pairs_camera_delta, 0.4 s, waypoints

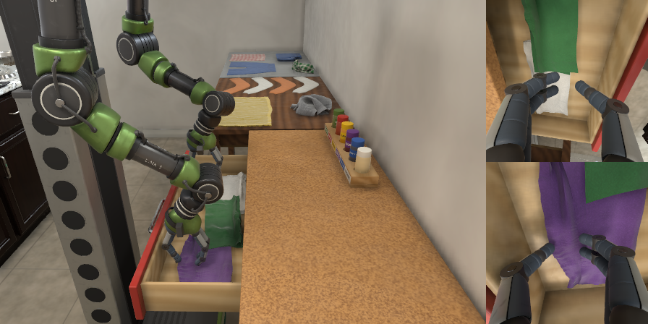R -144 250 934, 4 89 45, 100 -2 -6, 37, tips 0 -28 146, 12 26 147, -12 27 147. L -114 35 1141, 12 89 44, -99 9 9, 24, tips 0 21 146, 12 -20 147, -12 -20 146. Base. Camera 1369, -2 -89 -45

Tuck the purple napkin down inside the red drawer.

R: position x=+1 y=+8 z=+4 grip=-1 thumb thumb_x=+0 thumb_y=+1 thumb_z=+0 index index_x=+0 index_y=+0 index_z=+0 middle middle_x=+0 middle_y=+0 middle_z=+0 | L: position x=+0 y=+0 z=+0 grip=+1 thumb thumb_x=+0 thumb_y=+0 thumb_z=+0 index index_x=+0 index_y=+0 index_z=+0 middle middle_x=+0 middle_y=+0 middle_z=+0 | base forward=+0 left=+0 turn_left=+0.0
